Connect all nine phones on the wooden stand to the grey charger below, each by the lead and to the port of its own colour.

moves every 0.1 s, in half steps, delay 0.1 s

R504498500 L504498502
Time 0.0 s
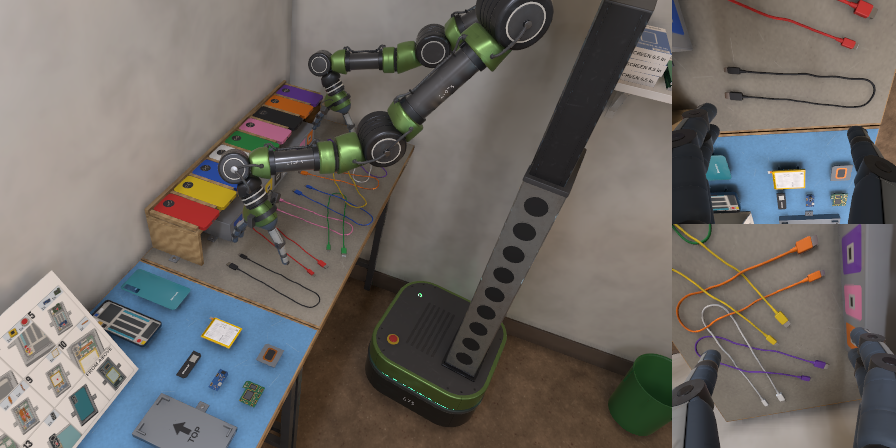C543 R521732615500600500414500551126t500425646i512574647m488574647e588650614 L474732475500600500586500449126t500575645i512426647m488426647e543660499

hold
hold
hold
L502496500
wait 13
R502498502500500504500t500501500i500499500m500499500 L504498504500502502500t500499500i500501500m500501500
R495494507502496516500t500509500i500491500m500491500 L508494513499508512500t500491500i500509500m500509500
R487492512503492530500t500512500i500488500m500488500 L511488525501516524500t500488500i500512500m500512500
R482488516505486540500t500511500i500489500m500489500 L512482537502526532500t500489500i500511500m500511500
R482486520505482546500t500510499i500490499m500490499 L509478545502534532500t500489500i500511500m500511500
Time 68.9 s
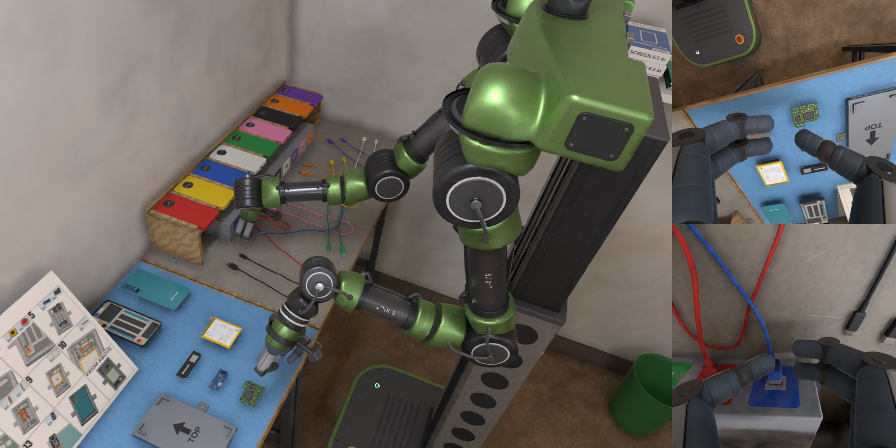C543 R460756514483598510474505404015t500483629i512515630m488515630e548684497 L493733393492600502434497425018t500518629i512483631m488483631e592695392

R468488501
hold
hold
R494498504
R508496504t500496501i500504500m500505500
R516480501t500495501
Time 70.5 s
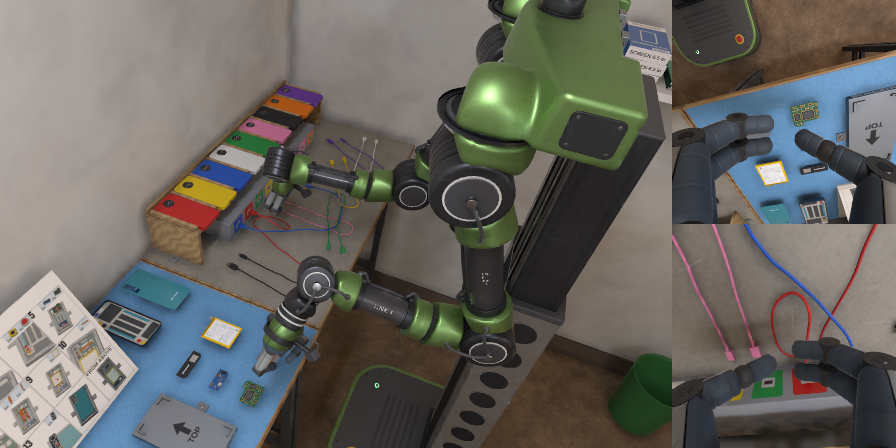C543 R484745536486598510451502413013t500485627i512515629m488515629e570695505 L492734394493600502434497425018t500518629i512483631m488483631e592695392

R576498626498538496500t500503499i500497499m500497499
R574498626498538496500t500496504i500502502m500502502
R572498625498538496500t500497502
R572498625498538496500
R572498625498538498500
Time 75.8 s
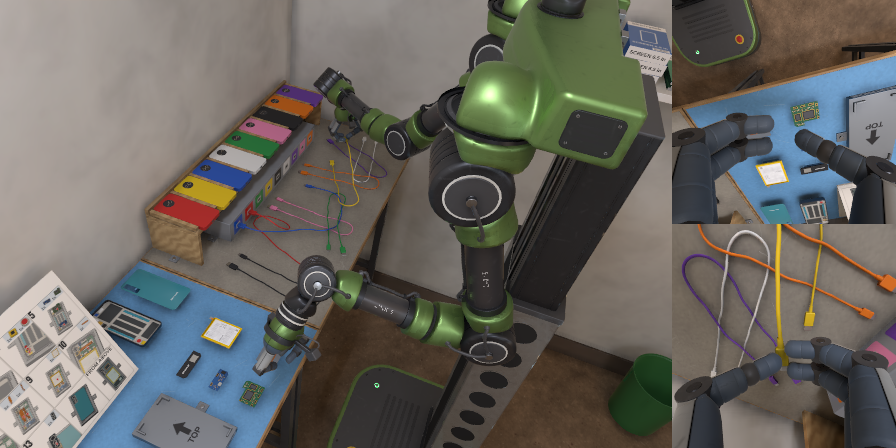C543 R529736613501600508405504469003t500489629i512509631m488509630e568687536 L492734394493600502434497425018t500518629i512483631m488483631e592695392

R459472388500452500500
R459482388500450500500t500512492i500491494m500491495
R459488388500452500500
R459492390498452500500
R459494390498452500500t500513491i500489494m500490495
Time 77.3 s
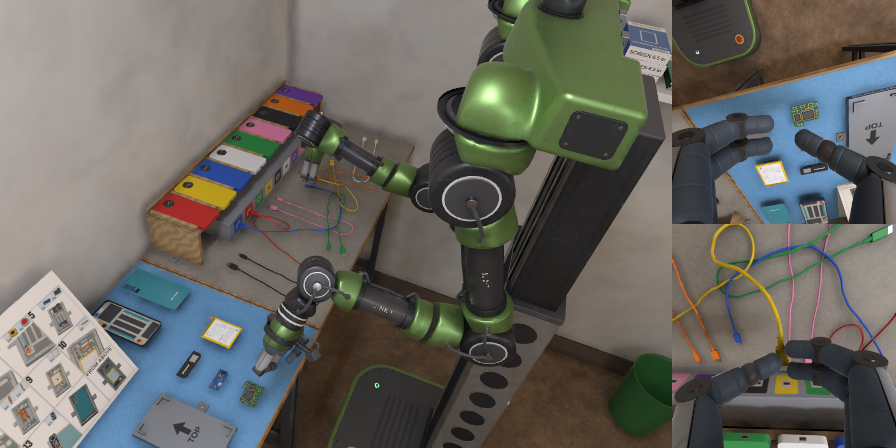C543 R503731548494600506475504403003t500490629i512509631m488509631e582698505 L492734394493600502434497425018t500518629i512483631m488483631e592695392

Rt500518486i500485491m500486492
hold
R502500500t500519485i500485490
B500499500
Rt500519484i500484489m500485491 B502493498
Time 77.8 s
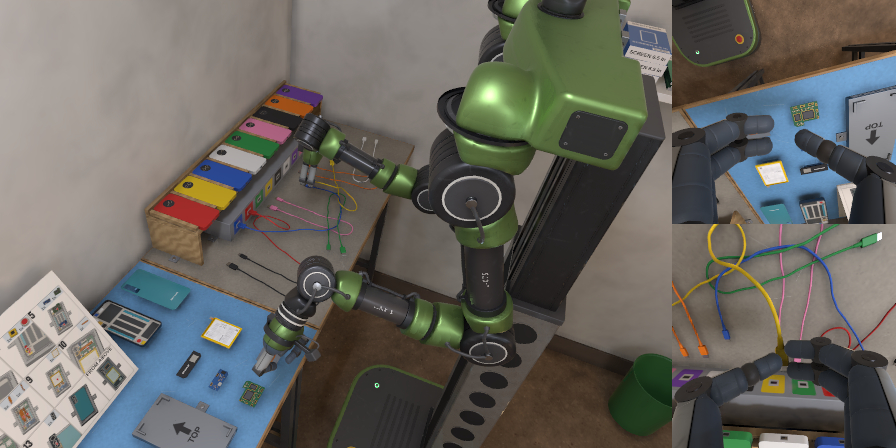C543 R502731546494600505477504403003t500490629i512509631m488509631e582698505 L492734394493600502434497425018t500518629i512483631m488483631e592695392

B503484496
B504480495
B502487497
hold
hold
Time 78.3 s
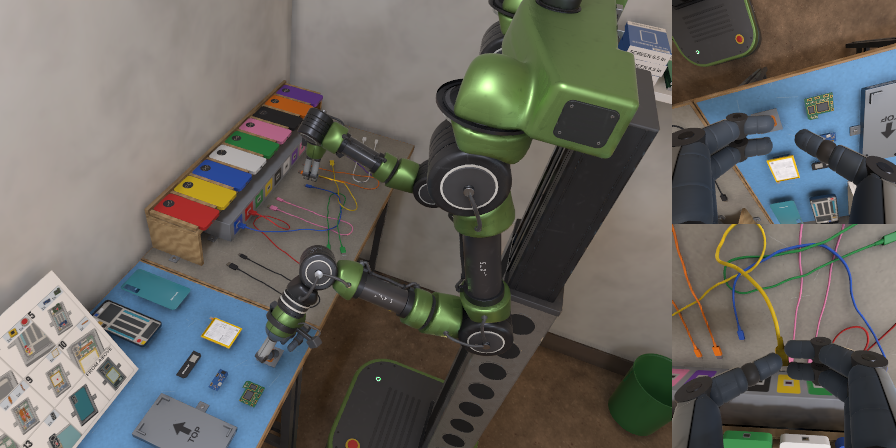C543 R505732555494600505476503403003t500490629i512509631m488509631e584698512 L493733403493600502433496425018t500518629i512483631m488483631e592695399

hold
hold
hold
hold
hold
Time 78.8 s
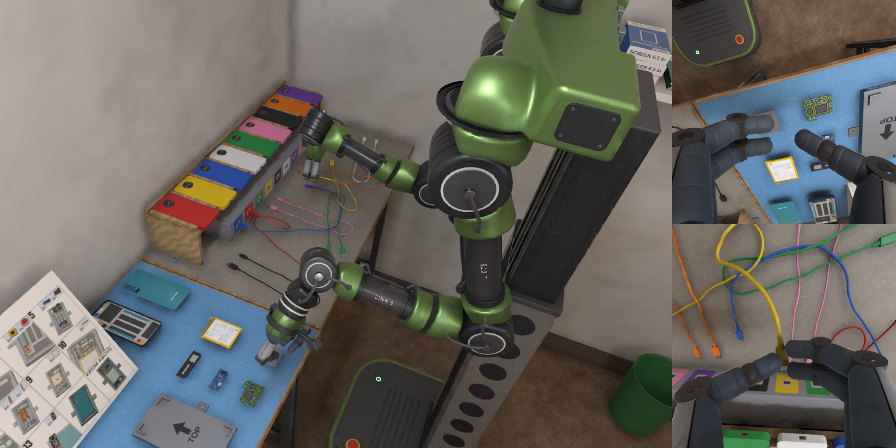C543 R504731553494600506476504403003t500490629i512509631m488509631e584698511 L493734400493600503434497425018t500518629i512483631m488483631e592695398

hold
hold
hold
hold
hold
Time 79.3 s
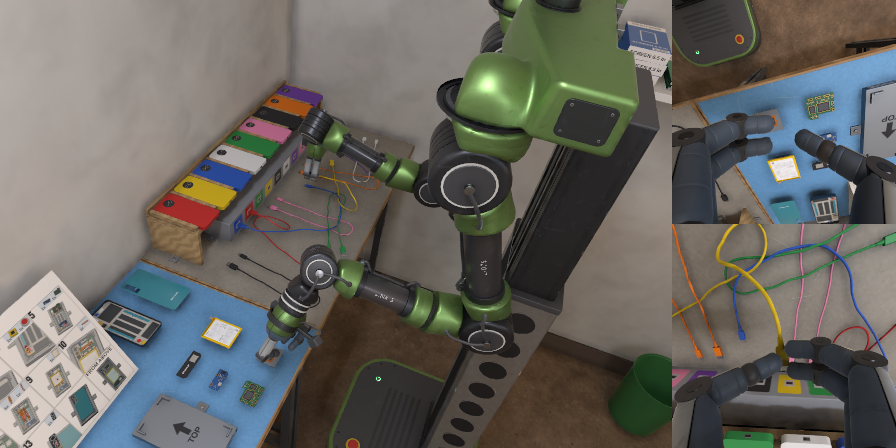C543 R505731553494600505476504403003t500490629i512509631m488509631e584698511 L493734401493600502434497425018t500518629i512483631m488483631e592695399

R490498488500502500500
R475496471
R454492444500504500500
R437488424500506500500
R421488409500508500500
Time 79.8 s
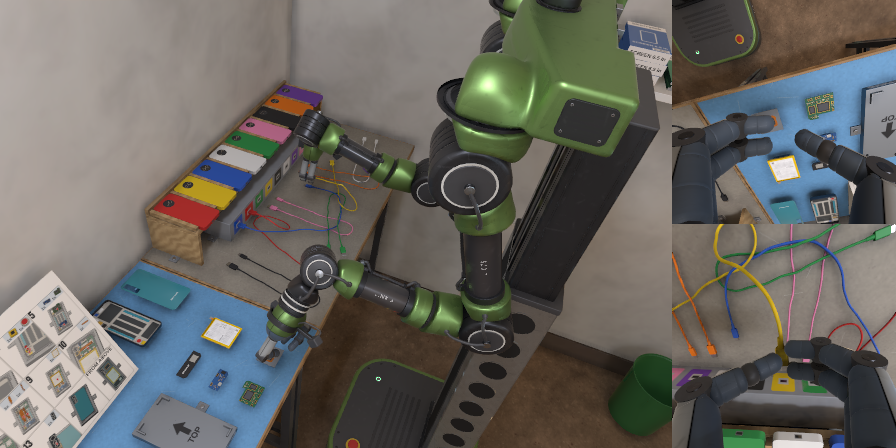C543 R500731548494600505474504403003t500490629i512509631m488509631e579697511 L493734401493600502434497425018t500518629i512483631m488483631e592695399

R411488401500510500500
R407490399500508502500
R405490399498508504500
R401492403498506504500
R399496406498506504500
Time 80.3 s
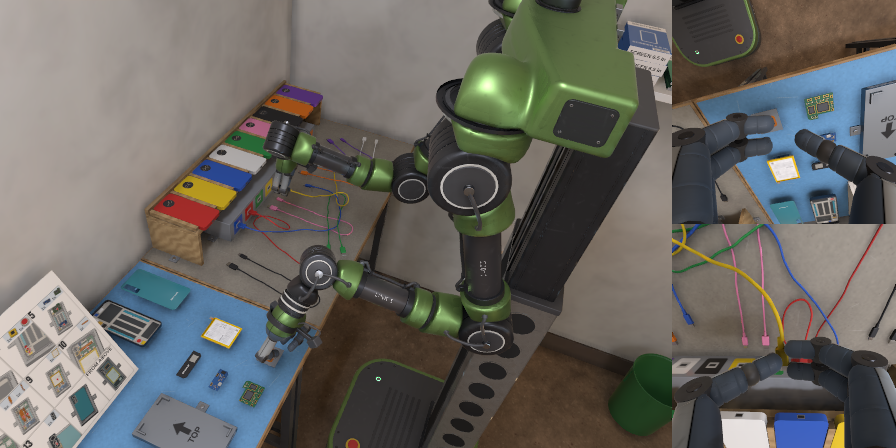C543 R481729528494600506468504405003t500490629i512509631m488509631e562691506 L493734401493600502434497425018t500518629i512483631m488483631e592695399

R397500418498508500500
R400506433498510498500t500520483
R413510457
R433512478
R460510493500502500500
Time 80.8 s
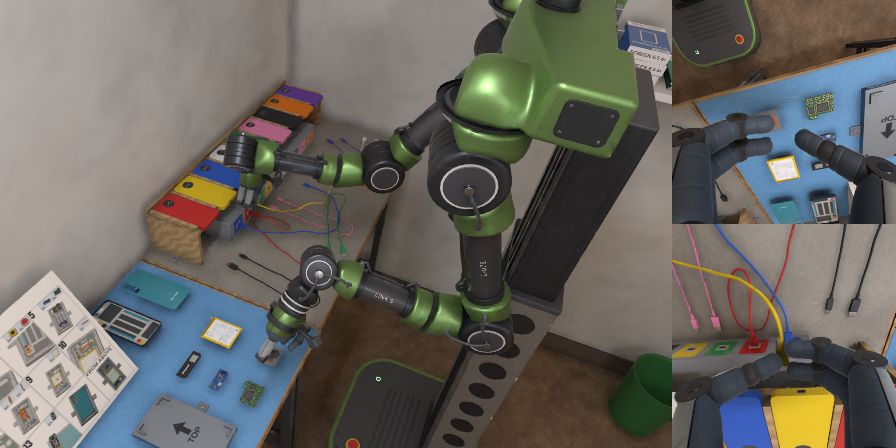C543 R460730514495600506463504407003t500490629i512509631m488509631e542678501 L493734401493600502434497425018t500518629i512483631m488483631e593695399

hold
hold
R502498502
hold
hold
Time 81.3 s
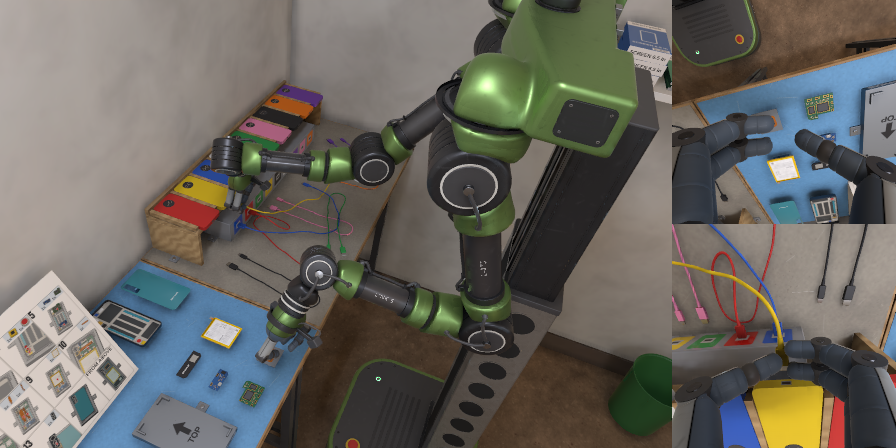C543 R457731513495600506463504407003t500490629i512509631m488509631e539676501 L493734401493600502434497425018t500518629i512483631m488483631e593695399

hold
hold
R502498502
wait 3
R492498504498500502500
R484498505
R480496507
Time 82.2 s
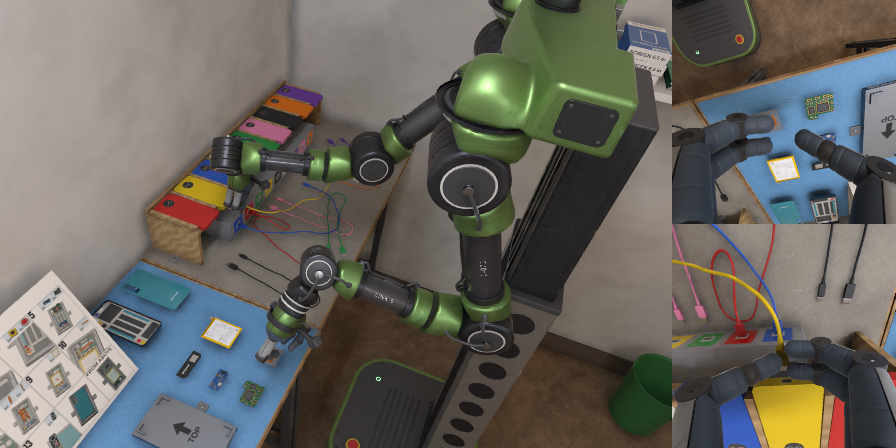C543 R455731514494600505463503407003t500490629i512509631m488509631e538675501 L493734401493600502434497425018t500518629i512483631m488483631e593695399

R484498507
R488498506500502502500
R492498506500498502500
R494498508500484502500
R496498510500474500500
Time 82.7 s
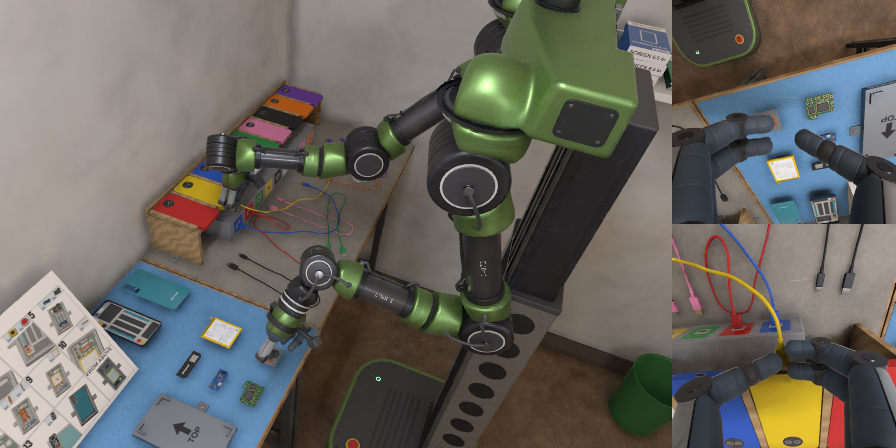C543 R452731515494600505465502406003t500490628i512510631m488510631e536673502 L493734401493600502434497425018t500518629i512483631m488483631e593695399

R494498508500486500500i500483488m500485492
R492498504500506500500
R494498504500502502500
R494498506502488504500
R496500508504482514500
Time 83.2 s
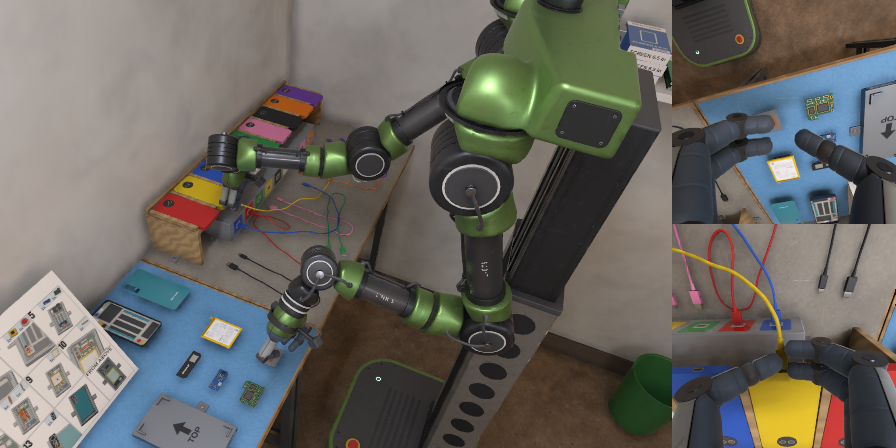C543 R452731515493600504471502404003t500490628i512510631m488510631e537673502 L493734401493600503434497425018t500518629i512483631m488483631e592695399

R496502506507488524500
R498502504505494524500
hold
hold
hold
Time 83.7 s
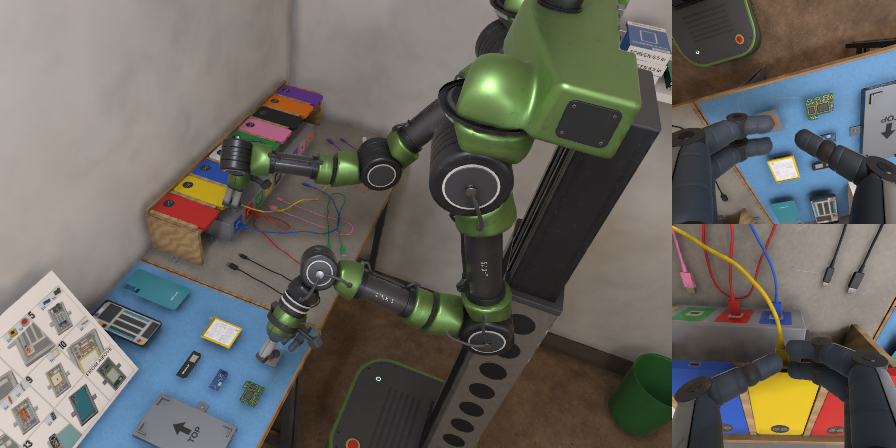C543 R452732516482598506476502403003t500490628i512510631m488510631e544680502 L493734401493600502434497425018t500518629i512483631m488483631e592695399

hold
hold
hold
hold
hold
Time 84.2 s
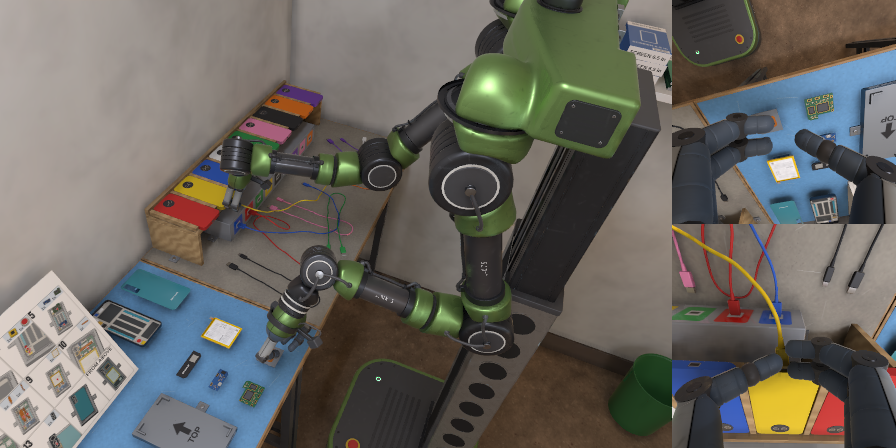C543 R452732516482598507476502403003t500490628i512510631m488510631e544680502 L493734401493600502434497425018t500518629i512483631m488483631e592695399

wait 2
R498498502t500513490i500488492m500490494
R500498500t500503498i500497498m500497499
R502498500t500499500i500501500m500501500
R504500500500502502500t500497500i500503500m500503500
R510502498502504506500t500496500i500504500m500504500
R520504497502506510500t500495500i500506500m500507500
